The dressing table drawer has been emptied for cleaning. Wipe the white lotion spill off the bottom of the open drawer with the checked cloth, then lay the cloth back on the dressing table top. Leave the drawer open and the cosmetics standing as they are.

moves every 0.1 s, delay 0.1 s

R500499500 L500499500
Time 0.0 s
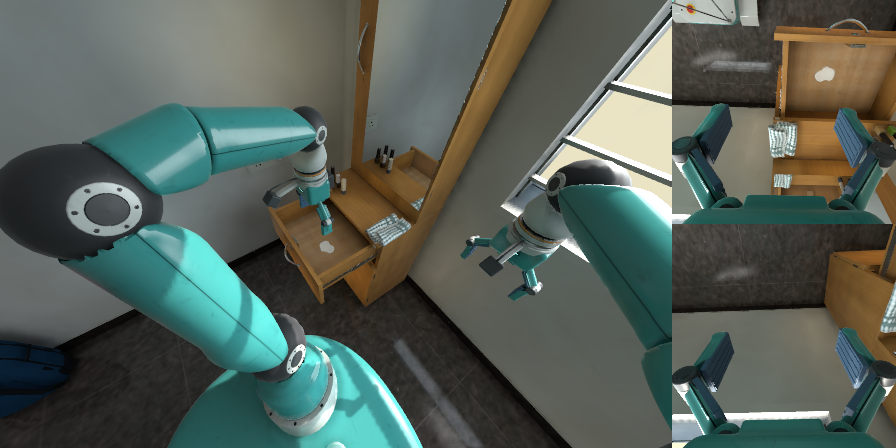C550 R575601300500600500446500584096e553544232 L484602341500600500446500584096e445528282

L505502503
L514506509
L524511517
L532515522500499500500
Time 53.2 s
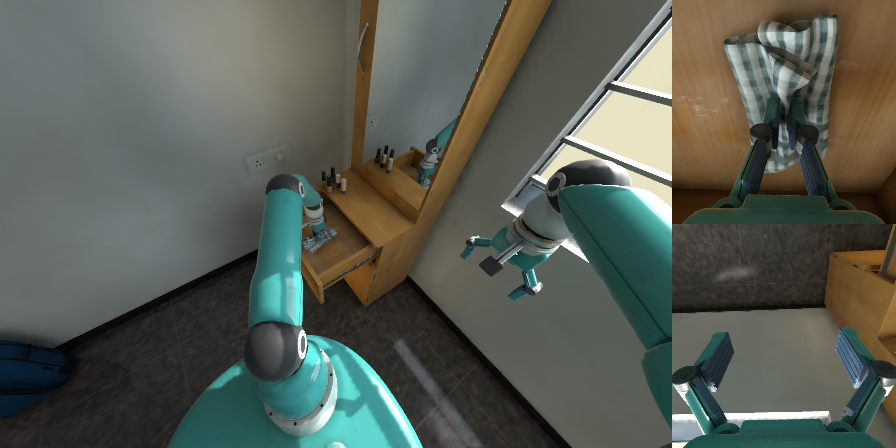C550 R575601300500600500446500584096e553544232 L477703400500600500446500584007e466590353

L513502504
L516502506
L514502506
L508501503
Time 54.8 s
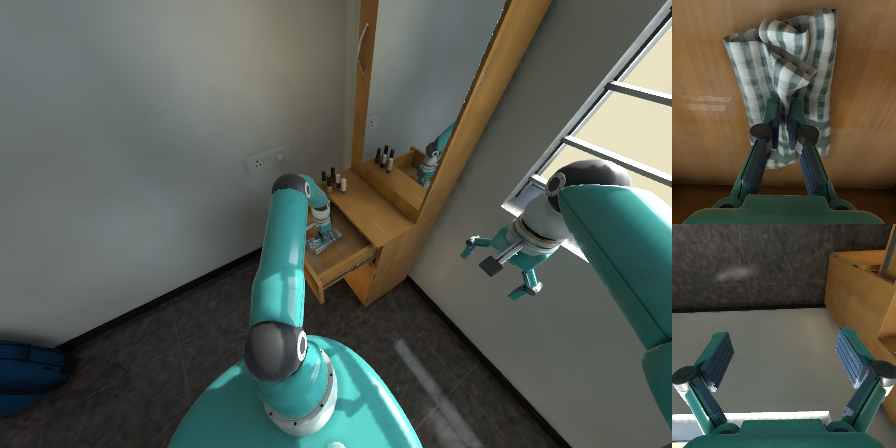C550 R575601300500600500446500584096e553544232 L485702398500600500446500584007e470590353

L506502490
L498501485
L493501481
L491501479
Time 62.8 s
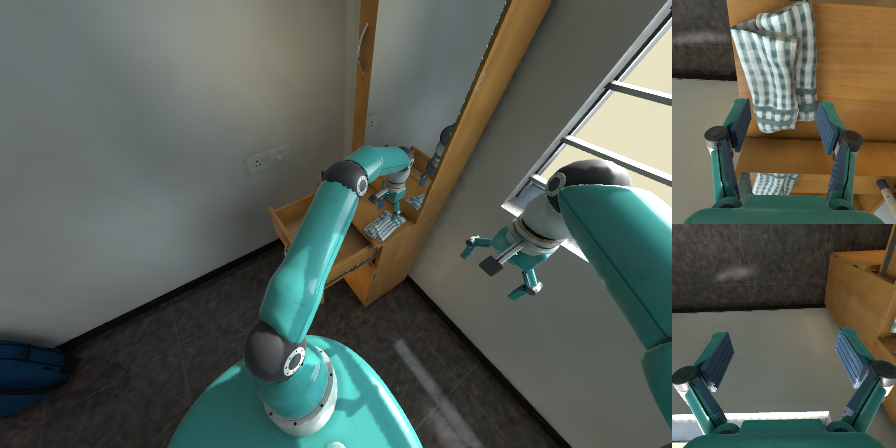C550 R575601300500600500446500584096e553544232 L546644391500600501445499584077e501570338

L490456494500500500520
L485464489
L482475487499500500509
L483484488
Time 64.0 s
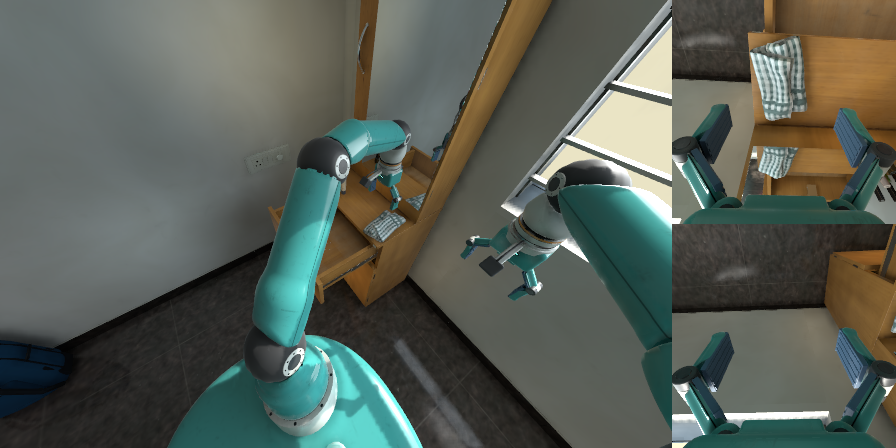C550 R575601300500600500446500584096e553544232 L537629385500600500445500584096e491555332

hold
hold
hold
hold
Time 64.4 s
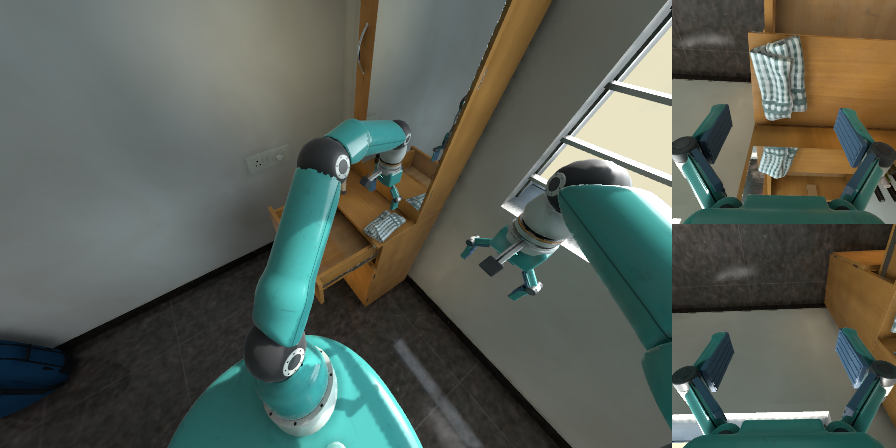C550 R575601300500600500446500584096e553544232 L537629385500600500445500584096e491555332

hold
hold
hold
hold
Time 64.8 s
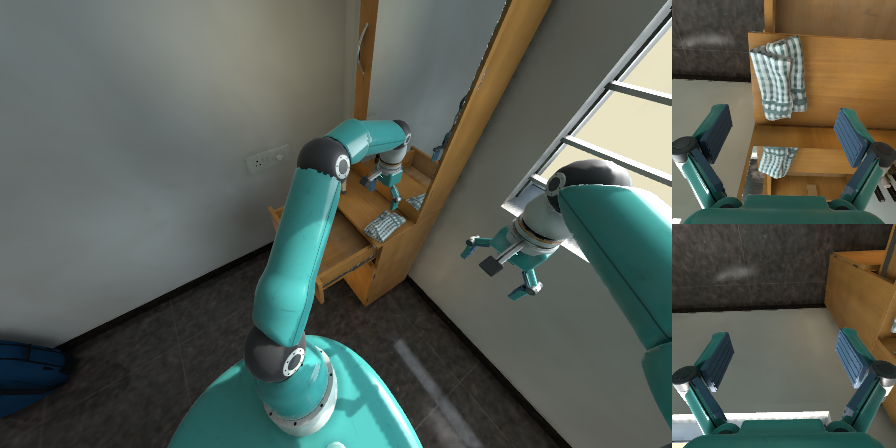C550 R575601300500600500446500584096e553544232 L537629385500600500445500584096e491555332

hold
hold
hold
hold
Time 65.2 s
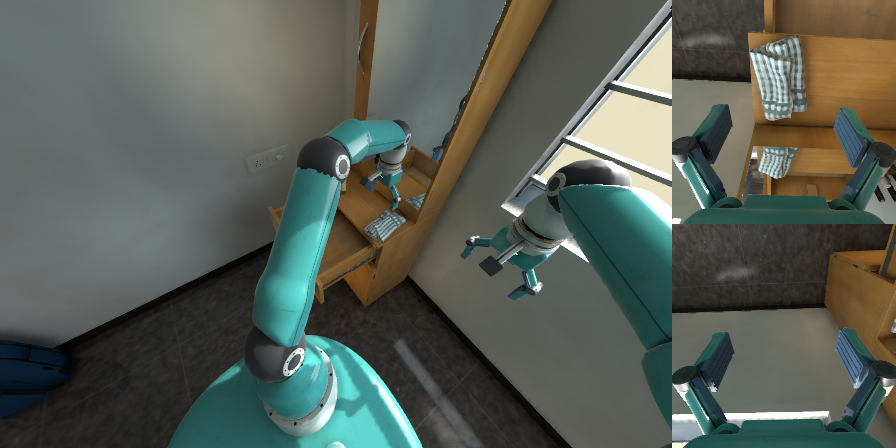C550 R575601300500600500446500584096e553544232 L537629385500600500445500584096e491555332

done
